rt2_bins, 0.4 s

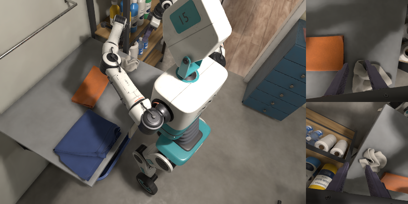R 498 -216 364, 28 17 -94, -54 84 -1, 48. L 579 -14 263, 14 14 -98, 53 -85 -4, 48. Base. Camera -154 582 1201, 29 -47 -83, -73 -67 12

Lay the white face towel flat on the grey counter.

0 129 127 126 130 127 119 168 130 126 117 131 128 121 159 128 128 128
